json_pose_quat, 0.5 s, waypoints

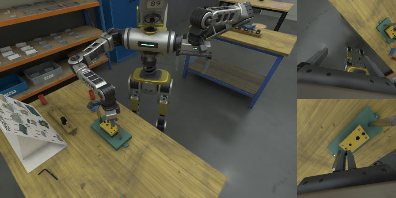R 505 -104 115, 0 -1 -100, -87 -49 0, 8. L 354 238 389, 0 0 -100, 0 -100 0, 110. Base. Camera 1007 169 776, -73 -13 -67, -19 98 1
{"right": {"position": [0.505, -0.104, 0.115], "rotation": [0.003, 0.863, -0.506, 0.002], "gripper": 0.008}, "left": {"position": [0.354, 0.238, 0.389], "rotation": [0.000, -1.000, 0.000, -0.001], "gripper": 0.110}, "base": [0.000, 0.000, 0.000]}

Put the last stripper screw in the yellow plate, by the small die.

{"right": {"position": [0.505, -0.101, 0.096], "rotation": [0.002, 0.865, -0.501, 0.002], "gripper": 0.000}, "left": {"position": [0.354, 0.238, 0.390]}}
